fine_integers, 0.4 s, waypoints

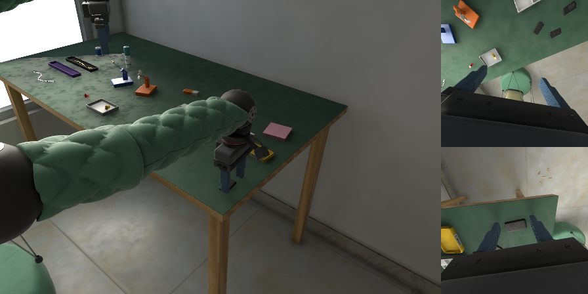R 912 -229 788, 0 0 -100, -72 -69 0, 62. L 619 170 1032, 0 0 -100, 0 -100 0, 110. Camera 719 -876 1358, 19 80 -57, 97 -22 2
91181,-22944,78754,-28892,12293,-41,6208,61886,16953,103245,-31404,5,32,11000

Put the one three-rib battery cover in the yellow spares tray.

91084,-22928,77195,-28896,12290,-33,6208,61872,16953,103251,-31403,3,16,11000
